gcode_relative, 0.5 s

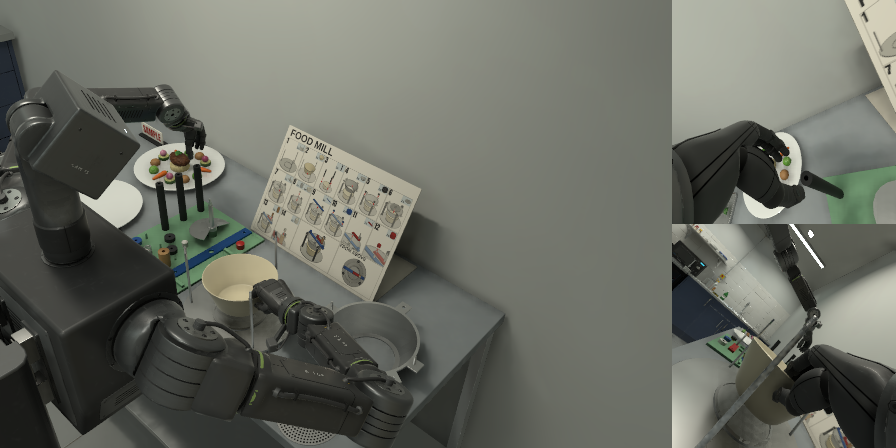R 437 51 93, 10 62 -77, 14 76 63, 0, tips 14 37 103, 19 45 105, 5 45 105, -9 36 47, -18 35 42. L 638 496 200, 0 0 -100, -90 -43 0, 39, tips 13 -14 105, 18 -65 105, 3 -66 105, -10 -66 102, -23 -68 92. Base. Camera -223 -688 1063, 62 50 -60, 66 -75 5

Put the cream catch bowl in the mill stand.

T1 G91 G1 X-0.3 Y-1.0 Z-3.0
T1 M100 (thumb) -0.5 0.0 1.4
T2 G91 G1 X0.0 Y0.0 Z0.0 A0.0 B0.0 C0.0 S39.3
